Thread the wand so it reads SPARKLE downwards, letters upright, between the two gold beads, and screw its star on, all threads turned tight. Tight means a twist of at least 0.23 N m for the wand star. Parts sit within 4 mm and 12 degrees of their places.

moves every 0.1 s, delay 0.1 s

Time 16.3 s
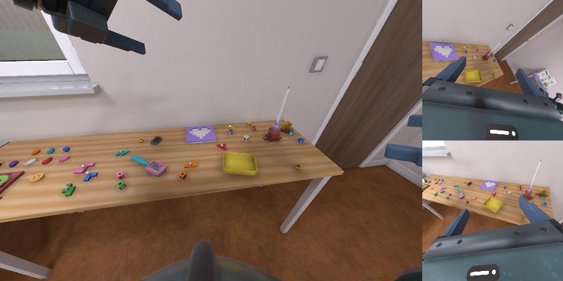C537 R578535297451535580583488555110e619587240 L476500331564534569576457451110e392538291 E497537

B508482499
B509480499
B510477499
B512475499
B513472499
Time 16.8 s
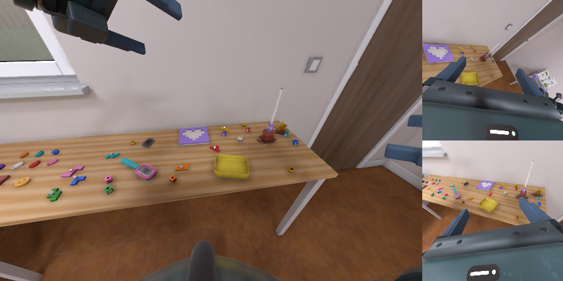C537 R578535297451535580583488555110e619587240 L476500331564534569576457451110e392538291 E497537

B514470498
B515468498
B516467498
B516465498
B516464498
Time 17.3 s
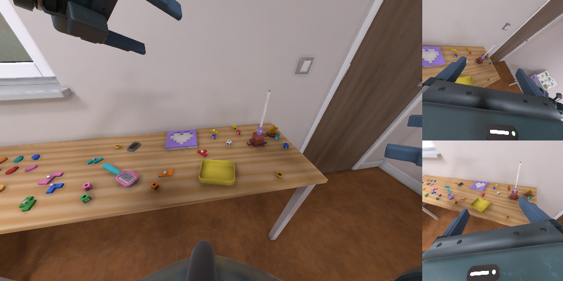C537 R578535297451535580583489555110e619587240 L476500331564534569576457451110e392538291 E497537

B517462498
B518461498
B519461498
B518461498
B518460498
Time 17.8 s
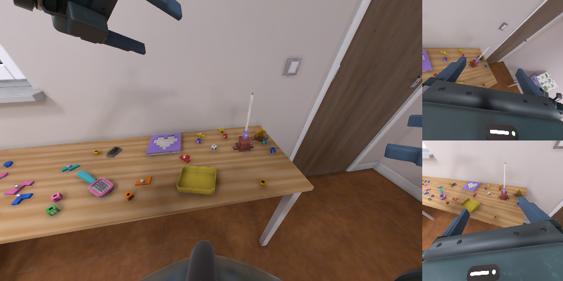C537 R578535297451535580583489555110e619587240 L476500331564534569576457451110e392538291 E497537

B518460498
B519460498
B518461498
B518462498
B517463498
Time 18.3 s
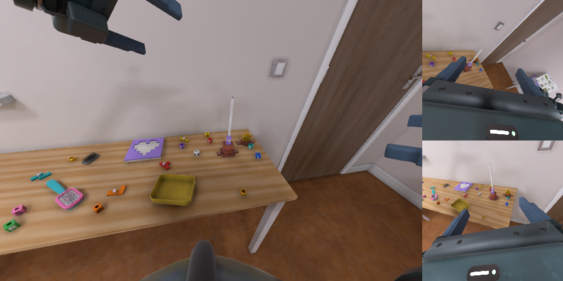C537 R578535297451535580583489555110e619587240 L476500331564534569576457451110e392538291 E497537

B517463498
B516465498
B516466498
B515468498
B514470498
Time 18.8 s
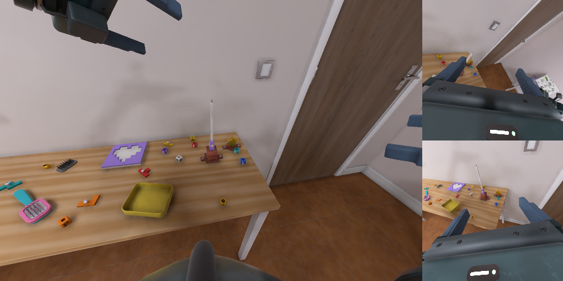C537 R578535297451535580583489555110e619587240 L476500331564534569576457451110e392538291 E497537

B512473499
B511475499
B511477499
B510479499
B508482499
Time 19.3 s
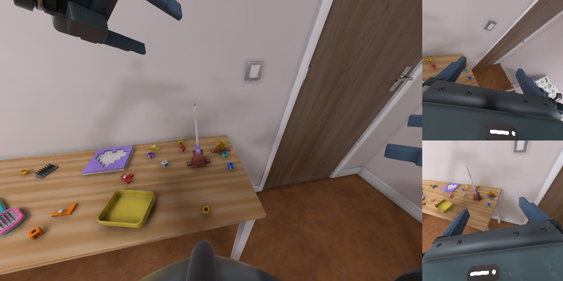C537 R578535297451535580583489555110e619587240 L476500331564534569576457451110e392538291 E497537

B507485499
B506488499
B504491499
B503494500
B502496500
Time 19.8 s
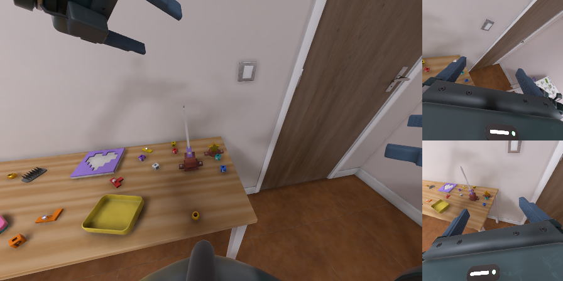C537 R578535297451535580583489555110e619587240 L476500331564534569576457451110e392538291 E497537

hold
hold
hold
hold
hold
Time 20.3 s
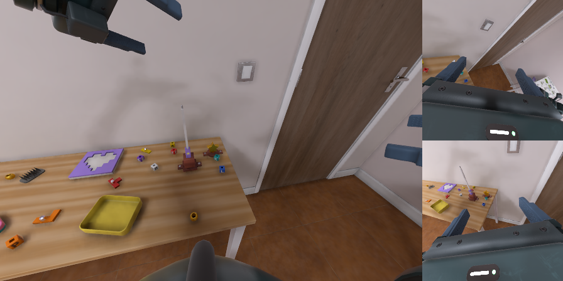C537 R578535297451535580583489555110e619587240 L476500331564534569576457451110e392538291 E497537

E502500
E518500
E543501
E566502
E571502
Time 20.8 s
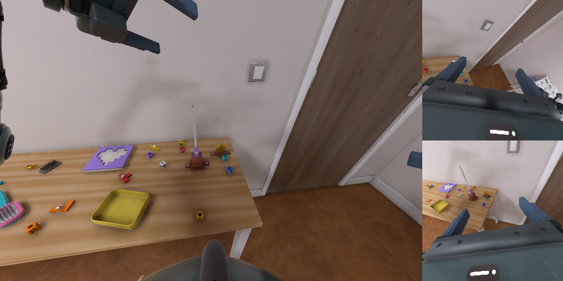C537 R584535289460535585588489547110e620587228 L487500333570534562571457444110e399538301 E503537

E553502
hold
hold
hold
hold
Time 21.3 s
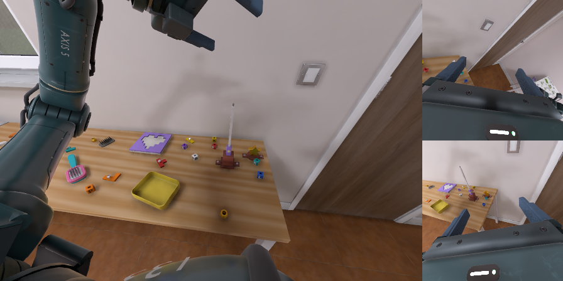C538 R596534269480535591596489526110e617587201 L510500333582534545556457429110e418538322 E516538

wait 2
R500503508499499500460
R500507518498498500460
R500512530497496500460
R498516539496495500460
R493521543496494499460
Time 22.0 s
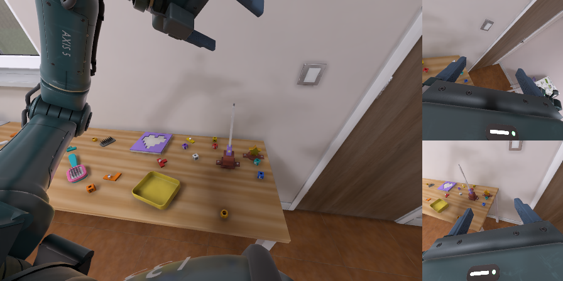C538 R596537276476537590595489529086e618586201 L510500333582534545556457429110e418538322 E516538

R488526543495493499500
R482530540495492499500
R476531534495492499500
R469533526495492499500
R465534520495493498500
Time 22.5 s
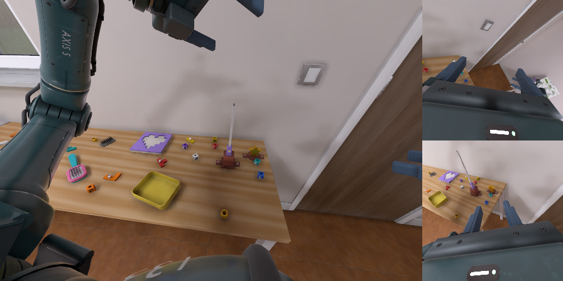C538 R588551297465546582590492543046e622579202 L510500333582534545556457429110e418538322 E516538

R461535513495493498500
R459534508495493499500
R457534504496493499500e500504518
R456534501496493498500e495515523
R456533500496493498500e490523527
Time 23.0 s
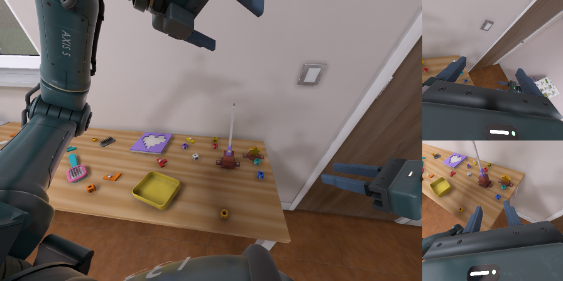C538 R567570304456554572583494556046e625575207 L510500333582534545556457429110e418538322 E516538

R457533500495493498500
R457533500495493499500
R457534500496493498500
R457534500496493498500
R458534500495493498500
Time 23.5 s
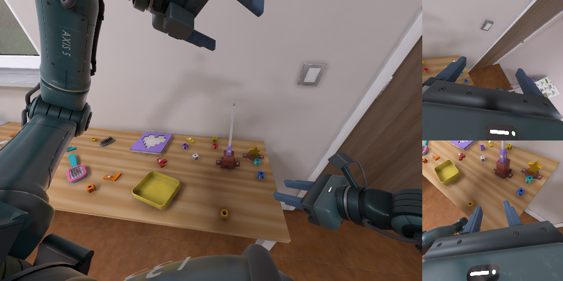C538 R543587304449561561575496566046e617589222 L510500333582534545556457429110e418538322 E516538

R458534500495493498500
R458533500496493497500
R460531500497493497500
R464528500497494498500
R473521499497496499500
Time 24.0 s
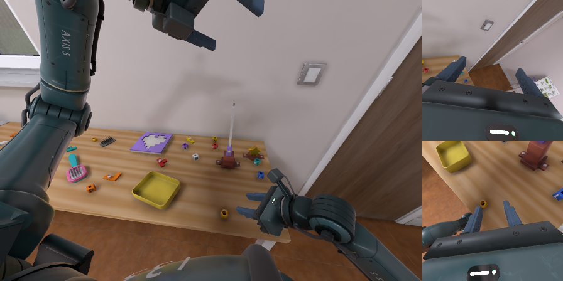C538 R521605305445567549565499576046e602602234 L510500333582534545556457429110e418538322 E516538

R482514499498497499500
R492507500
hold
hold
hold
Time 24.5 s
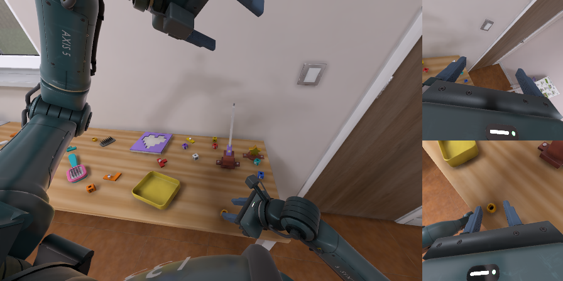C538 R512612305443569545562500579046e596605237 L510500333582534545556457429110e418538322 E516538

R494504501
R488509503
R488515503
R492518502
R496517500
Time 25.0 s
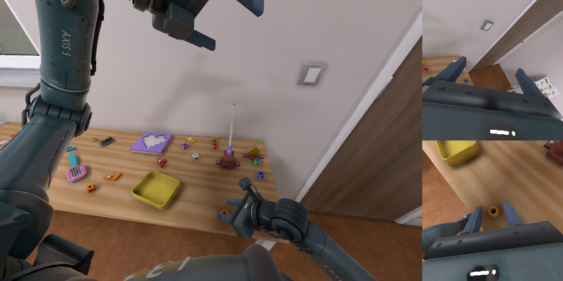C538 R508616306443569545562500579046e593607237 L510500333582534545556457429110e418538322 E516538

R499514499500499500477
R500508500
hold
R500500500500501500500
hold
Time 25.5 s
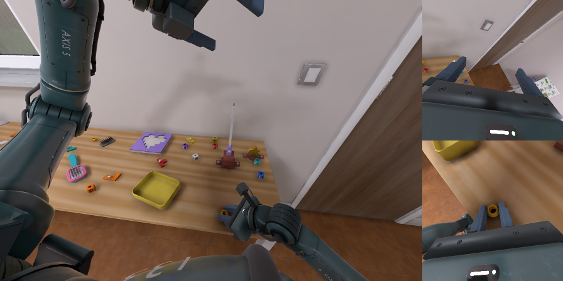C538 R508621306443569544561500579026e593608235 L510500333582534545556457429110e418538322 E516538

hold
R500500500500500500497
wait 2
R500491501 L497507504500500501460
R500479501 L493516509501500502460
R500466504500502500500 L488527515501500504460
R500456508500504500500 L485536520501499505460
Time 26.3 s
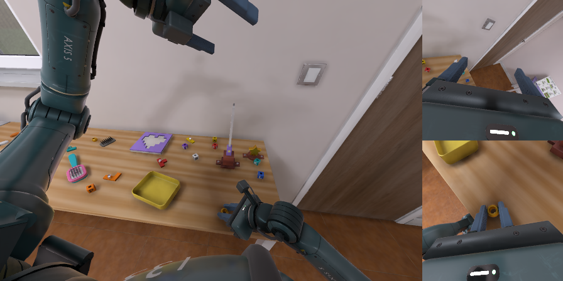C538 R508617306443569545562500578026e592607237 L509503335582535545557458429100e416540321 E516538

R502454518500510500500 L483542523501499506460
R504455527500515500500 L482544524501499506461
R505457532500518500500 L481545524501499506500
R505459534500519500500 L481545524501499507500
R505460534500519500500e487472544 L481545524501499507500
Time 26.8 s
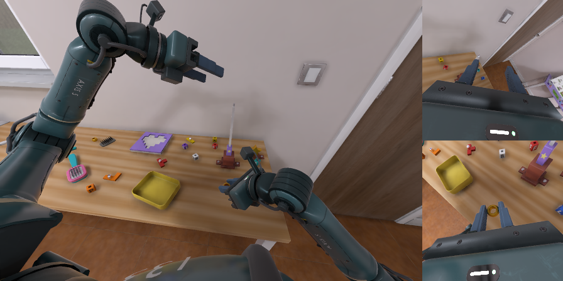C538 R509594317454570555576500564026e585603255 L500525347577543547562466429054e404553314 E516538

R506459534501519500500e499457546 L482545525501499507500
R507459534501519500500e504448543 L482545524500499507500
R507459533501519500500e503443539 L481545524500499507500
R507459533501519500500e501440534 L481545524501498506500
R507458533501519500500e499438528 L481545525501498506500
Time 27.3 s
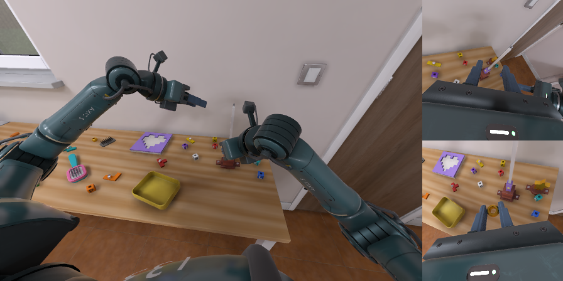C538 R513572335475570567594500534026e583580278 L491549360570552549567476430043e395560305 E516538

R507458532501519500500e495435523 L481545524500498507500
R507459531501519501500e493436517 L481545524500498507500
R506461529501518501500e488441512 L482545524501498507500
R506464526500516500500e486447507 L481545524501498507500
R505472520500512500500e487461503 L481545523500498507500
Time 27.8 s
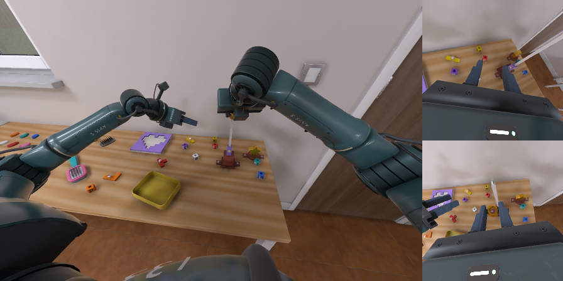C538 R516551352500570572600500499026e580546290 L481573374562559552572485432043e391565300 E516538

R504481513501508501500e492476501 L481544524500498507500
R502492506501504500500 L482545524500498507500
L481544524500498507500
R499501500500500500500 L482543522500498506500
L484538520500498506500
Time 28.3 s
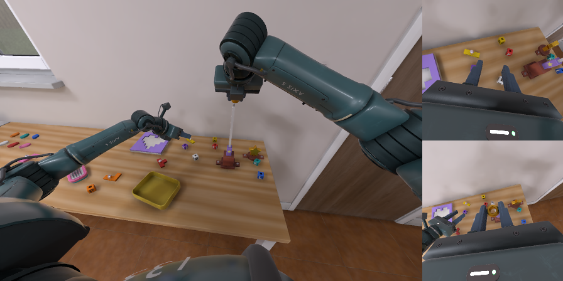C538 R518543358510569571599500486026e576535291 L471598387552566554575495434043e394571300 E516538

R500500500 L488529515500498505500
L492518511
L496508505500499501500
L499502501
L500500500
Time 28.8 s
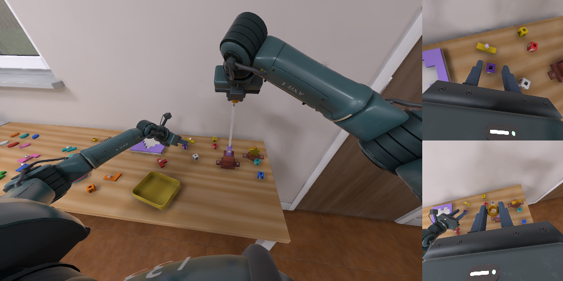C538 R518543358510569571599500486026e576535291 L465612394546569555577500436043e398574302 E516538

hold
R500500501
R501501508499500500500 L503505504
R501502515 L506510507
R501504518499500500500 L506516507
R501506516 L504518505
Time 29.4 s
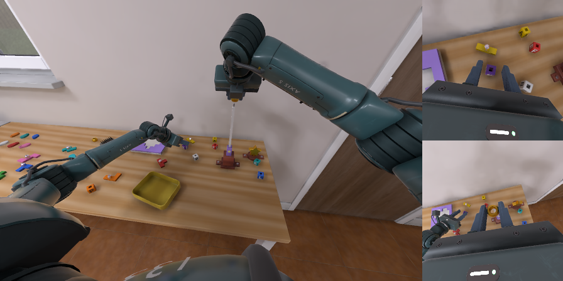C538 R518544363510570570599500486026e574535291 L466615396546569556577500437043e400576303 E516538

R501509510 L502517502
R500512503 L501513500500500501478
R500513500 L500508499
R500514500
R501519500
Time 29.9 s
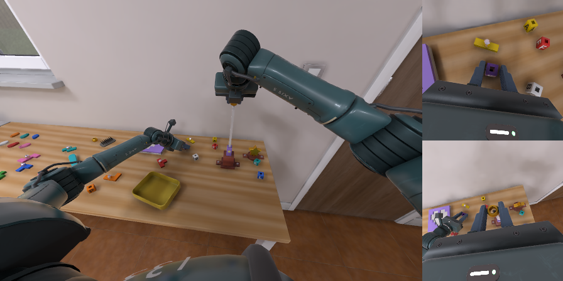C538 R518550366510570570599500486026e574537292 L467622397545570555577500436028e403579303 E516538

R500527500
R500536500
R501543500 L500500500500501500497
R501546500 L500500500500501500497
R500547501
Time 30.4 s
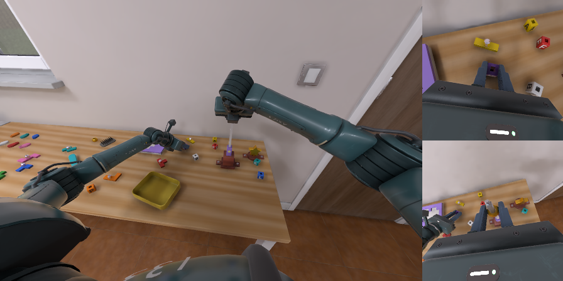C538 R518568366510571570599500486026e576546291 L467622397546570555577500436023e403579303 E516538

R500546501
R500545500
R500538499
R500530500
R501521500
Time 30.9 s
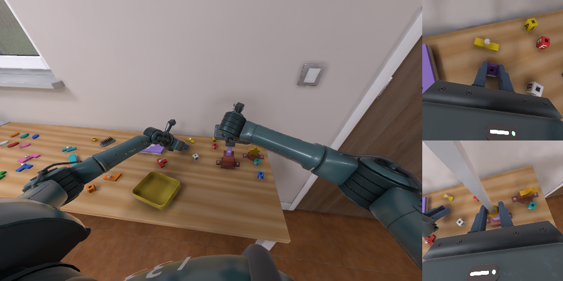C538 R518590366509571570599501486026e578559289 L467622397546570555577500436023e403579303 E516538

R501513500
R500507499
R500502500
hold
hold
R500500500500500499508
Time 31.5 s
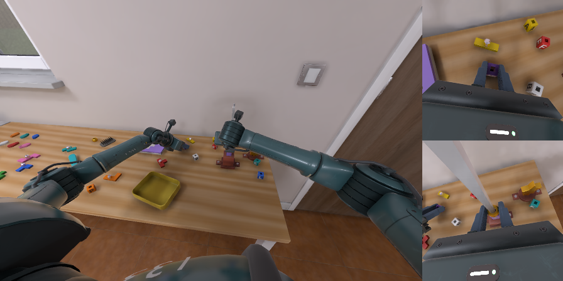C538 R518596366509571570599501486026e578562288 L467622397546570555577500436023e403579303 E516538

hold
R500500500500500500500
hold
R499500496500500500511 L500495500
R498500489 L500487501
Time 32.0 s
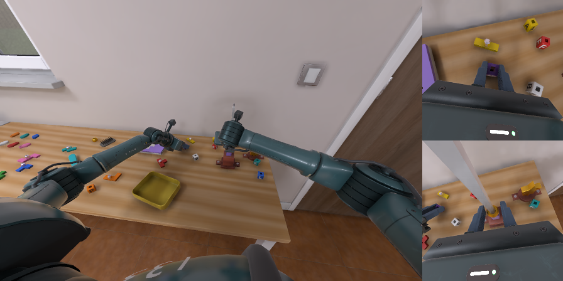C538 R518596366510571570599500486034e577562288 L467622397546570555577500436023e403579303 E516538

R498500479 L501474500
R497501469 L504461498500502500500
R501503461500501500500 L510454495501506500500
R508507458500503500500e518503493 L519455491500512500500
R520512466501505500500e524498491 L527457487500516500500
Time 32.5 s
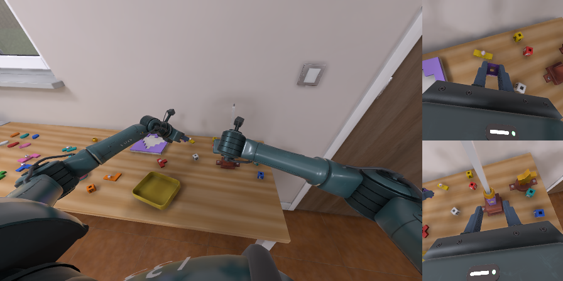C538 R518596353510571570599500486045e582564286 L469606396548569554574501433023e401573305 E516538

R534516481501505500497e530500486 L530458484500518499500
R544518494500505500500 L530459484500518499500
R547520499500505499500 L530461484500518500500
R545518501500504499500 L530461484500519500500
R542517501500504500500 L530460484499519500500
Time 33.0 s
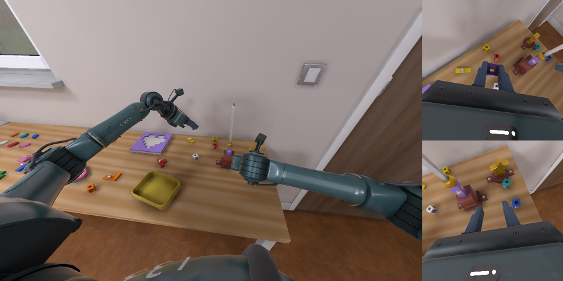C538 R536604343516570570597500477042e597565278 L484583387563569536549501413023e406567311 E516538

R534513502500503500500 L530460483499519500500
R524510501500502500500 L529460483500519500500
R514506500 L528460483500518500500
R506502500500501499500 L529460483500518500500
L528461484500518500500
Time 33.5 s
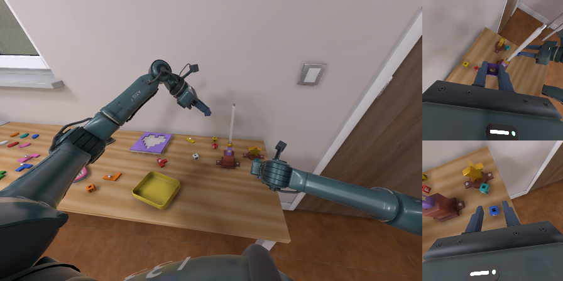C538 R552611344520570569596500472042e607567269 L502559377571570509513500401023e422556322 E516538

L526464485500517500500
L521470487500514500500
L515478491500510500500
L508487495500505499500
hold
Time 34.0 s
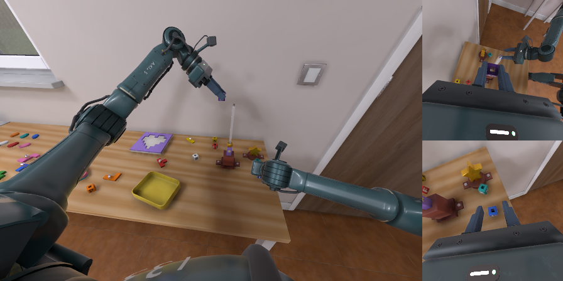C538 R552611344520570569596500472042e606567269 L512544371571570492488500401023e434546326 E516538

L500499500500500500500
hold
hold
R499508504500499500500 L507501497
R499515507500498501500 L515501493500500501500
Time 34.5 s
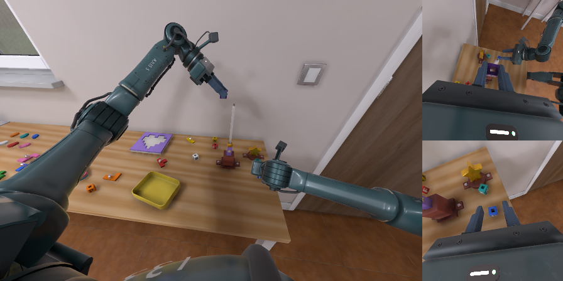C538 R552610344520570569596500472042e606567269 L513543370571569490486500401023e435546326 E516538

R499521506500498501500 L520501490
R499522505501498500500e497506500 L520500489500500501500
R499520503 L514505492500500501500
R500515501500499500479 L508510496
R500509499 L503513499
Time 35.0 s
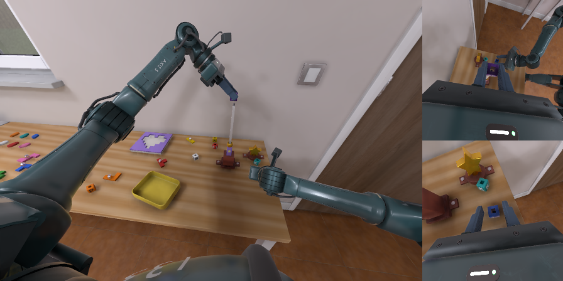C538 R551621347518569570597500475042e605571269 L522544365570571490486500401023e439547327 E516538

R500503500500501500500 L500513500
R500500500 L499515500
L500519500
L500528500
R500500500500500500497 L500537500
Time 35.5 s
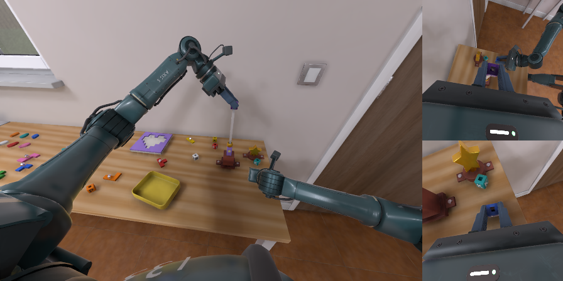C538 R551623347518569570597500474023e604571269 L523552365570571490486500401023e437551326 E516538

R500500500500500500497 L499543500
L500546500
L500547500
L500545500
L500538499
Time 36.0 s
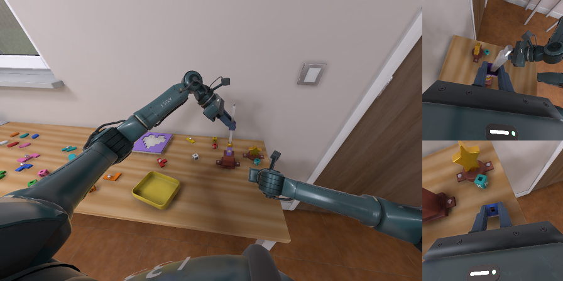C538 R551623347518569570597500474023e604571269 L523575365570571490486500401023e433563323 E516538

L500529499
L500521500
L500515500
L500507500
L500502500
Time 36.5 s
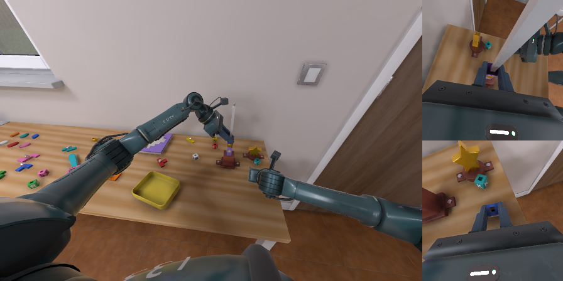C538 R551623347518569570597500474023e604571269 L523590365570571490486500401023e432570321 E516538

hold
hold
L500502500500500501508
hold
hold
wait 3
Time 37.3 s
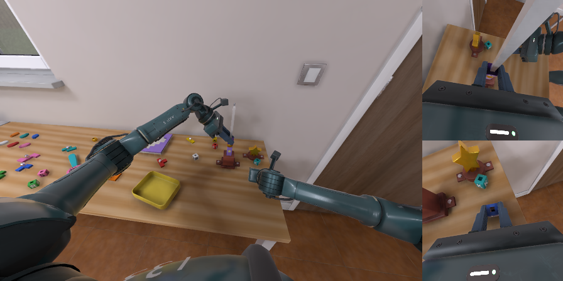C538 R551623347518569570597500474023e604571269 L523590365570571491486500401024e432570321 E516538

L500500500
hold
R500495500 L495499501500500500511
R500486500 L486500502
R499473501 L473500503500499500500
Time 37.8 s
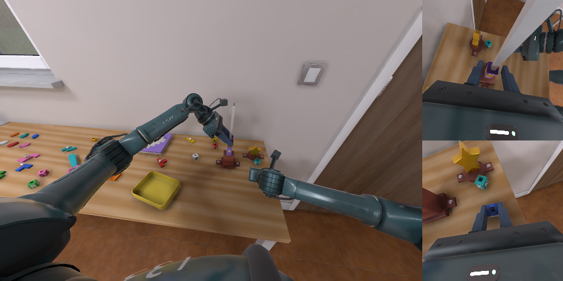C538 R551621347518569570597500474023e604571269 L521590365570571491486500401042e431570321 E516538

R497462501 L460501503500497500500
R492453502500499500500 L453503500500492500500
R487450503e496475513 L450504497500486501500
R483449505500499500500 L449505494499482502500
R480449506500498501500 L449506494499481503500
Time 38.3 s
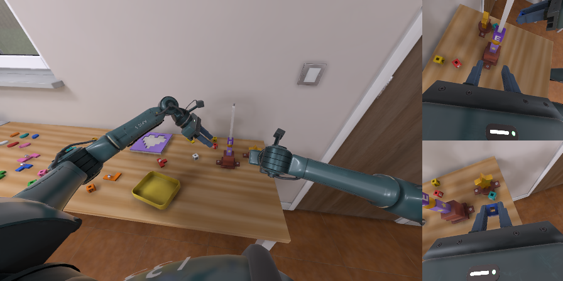C538 R547598348518569570597500475023e605562273 L498592365569572502502500400042e413571314 E516538

R479450506499498501500 L450507493499481503500
R480450506499498500500 L450506493500481502500
R480449506500498500500 L448506493499481502500
R480450506500498500500 L448506493499482502500
R480450506500498500500 L448506493499481502500
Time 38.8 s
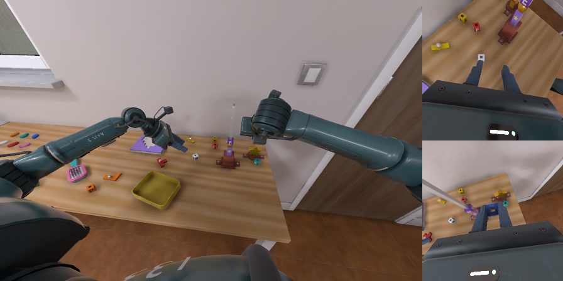C538 R537571351515570570598500479023e597549281 L470595362561575525537500407042e388565296 E516538

R479450506500498500500 L448506493499481502500
R479451506501498501500 L447506492498481502500
R479455506501498501500 L448506492498481502500
R480467506500497500500 L448506492498481502500
R481482506500497500500 L447507492498481502500
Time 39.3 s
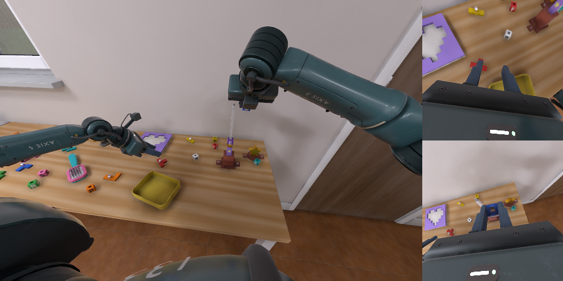C538 R525546355512569571599501483023e586534287 L442598358546578542568500426042e373545278 E516538

R486494505500498500500 L447506491498481502500
R493499502 L447506491498481502500
L447506491498481502500
R500500500 L447506491497481502500
L447507490497481501500
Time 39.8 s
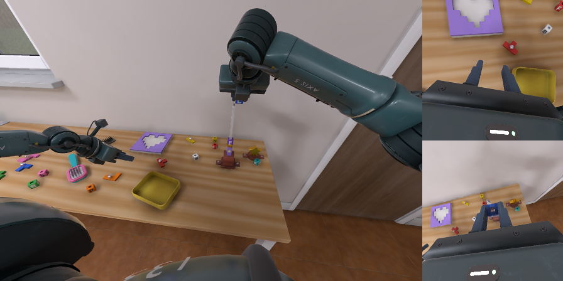C538 R521543356510570571599500486023e580531289 L414601354527581553589500455042e372524265 E516538

L447506490498481501500
L447506490498481501500e503488490
L447506490497481501500
L447506489497481501500
L447506489497481501500
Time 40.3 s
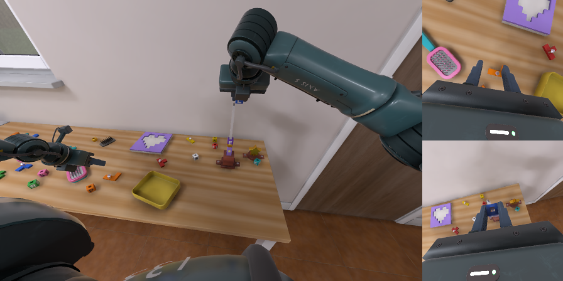C538 R521543356510569571599500486023e580531289 L385604349506583555599500489042e374515259 E516538

L447506489498481500500
L447506489498481500500
L447506489498481500500
L448506488497481500500
L449506488497481500500
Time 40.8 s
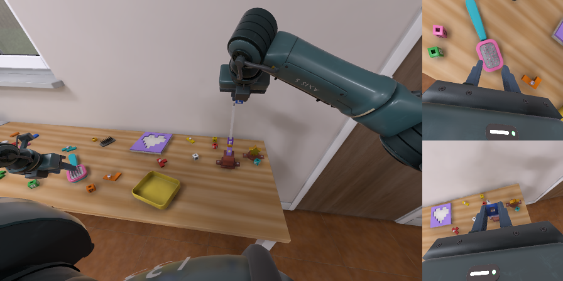C538 R521543356510569571599500486023e580531289 L356608343488586550597499525042e374514258 E516538

L448506488497480500500
L449506489498481500500
L451506488498482499500
L460504490499485499500
L472503493499489500500
